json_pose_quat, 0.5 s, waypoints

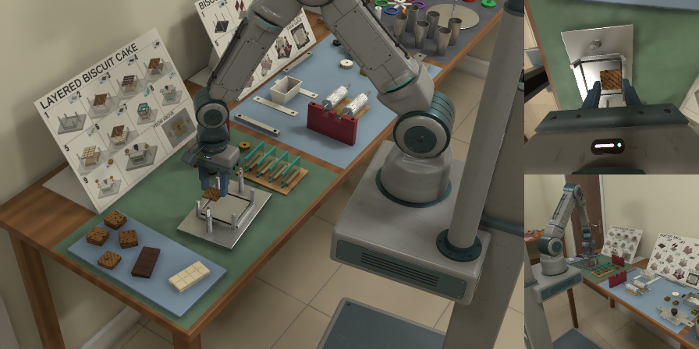R 479 147 887, 0 0 -100, 100 -2 0, 39. Base. Camera -145 1244 1982, 32 -70 -64, -91 -42 1
{"arm": {"position": [0.479, 0.147, 0.887], "rotation": [0.000, -0.715, -0.699, 0.001], "gripper": 0.039}, "base": [0.000, 0.000, 0.000]}

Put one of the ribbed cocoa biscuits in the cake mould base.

{"arm": {"position": [0.479, 0.150, 0.878], "gripper": 0.034}}
